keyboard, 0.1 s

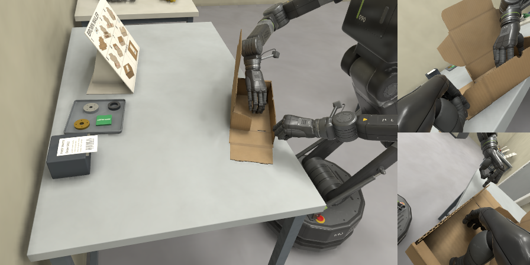R 263 734 1047, -1 100 -1, 21 0 -98, 75, tips 15 3 125, 21 93 125, 5 92 125, -13 94 121, -28 95 107. L 306 701 819, -34 89 31, 87 42 -24, 0, tips 21 -44 81, 18 -48 125, 6 -44 74, -10 -40 66, -22 -38 59. Base. Camera 1551, 3 65 76, 100 -4 0

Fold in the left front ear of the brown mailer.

R> z3 L> a12 w7 e1 l2
